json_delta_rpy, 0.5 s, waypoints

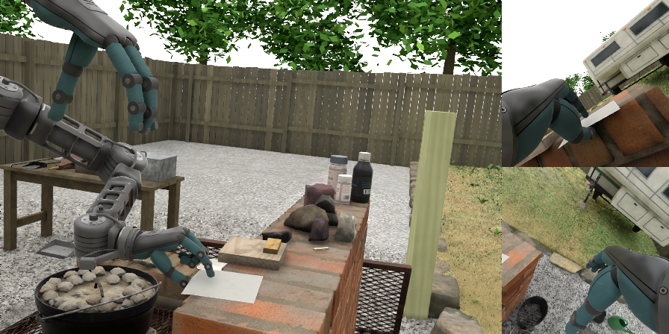R 609 -184 1238, 0 0 -100, 100 0 0, 96, tips 15 -12 123, 21 106 124, 4 106 125, -13 107 122. L 619 130 937, 76 11 -64, -64 -10 -76, 10, tips 16 -29 124, 15 -65 125, 6 -43 74, -10 -40 66. Base. Camera 929 -663 1279, -28 95 -16, 95 29 8

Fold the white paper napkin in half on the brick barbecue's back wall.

{"right": {"position": {"x": 0.1, "y": -0.1, "z": 0.1}, "rotation": {"roll": 0.0, "pitch": 0.1, "yaw": 0.0}}, "left": {"position": {"x": -5.0, "y": -0.4, "z": 2.6}, "grip": 0.00, "thumb": {"thumb_x": -0.8, "thumb_y": -7.0, "thumb_z": 0.0}, "index": {"index_x": 0.1, "index_y": 9.5, "index_z": 0.1}, "middle": {"middle_x": -0.2, "middle_y": -0.5, "middle_z": 0.4}, "ring": {"ring_x": -0.2, "ring_y": 0.7, "ring_z": 0.2}}, "base": {"forward": 0.0, "left": 0.1, "turn_left": 0.0}}
